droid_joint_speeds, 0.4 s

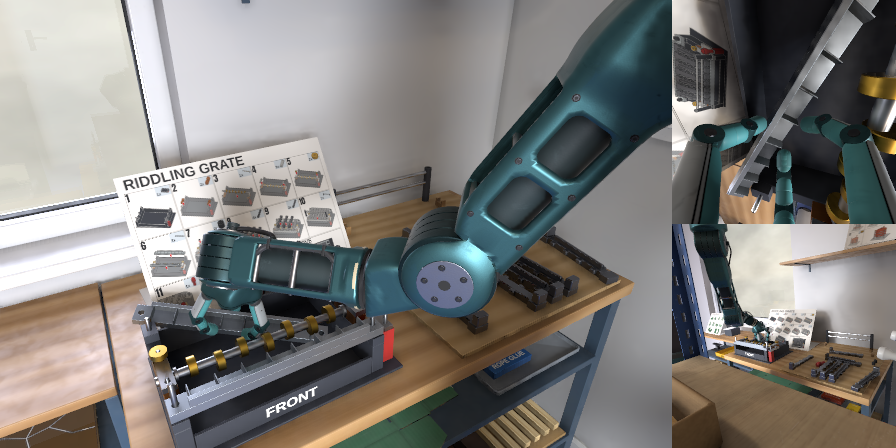R joints -61 23 65 -53 -66 -91, 415 393 66, 28 15 -95, -95 20 -25, 46, tips 0 -32 152, 27 15 151, -27 15 152. Torso joints 780. Base. Camera -205 324 562, 87 -15 -46, -18 -98 -1

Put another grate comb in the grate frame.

[-0.03, 0.06, -0.31, -0.23, 0.11, 0.29, 0.65, 0.000, 0.000, 0.000, 0.000, 0.000, 0.000, 0.000, 0.000, 0.000, 0.000, 0.000, 0.000, 0.000]
